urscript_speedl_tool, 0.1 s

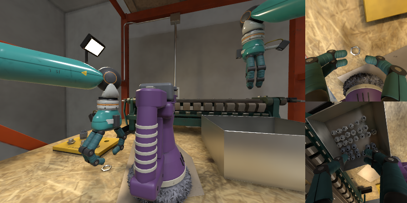R 359 -59 374, 0 100 0, -55 0 -83, 38, tips 0 -28 146, 12 27 147, -12 27 147. L -134 174 306, -2 100 0, 49 1 87, 38, tips 0 28 130, 12 -27 131, -12 -27 131. Base. Camera 1105, 0 1 100, 100 0 0

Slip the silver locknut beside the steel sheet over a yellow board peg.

speedl(in_tool([0.000, 0.000, 0.000, 0.00, 0.00, 0.00]), a=5) # right
rq_move(177) # right
set_thumb([0.000, 0.000, 0.000]) # right
set_index([0.000, 0.000, 0.000]) # right
set_middle([0.000, 0.000, 0.000]) # right
speedl(in_tool([0.001, -0.002, 0.049, -0.01, 0.01, 0.13]), a=5) # left
rq_move(179) # left
set_thumb([0.000, 0.000, 0.000]) # left
set_index([0.000, 0.000, 0.000]) # left
set_middle([0.000, 0.000, 0.000]) # left
set_base([0.000, 0.000, 0.00])
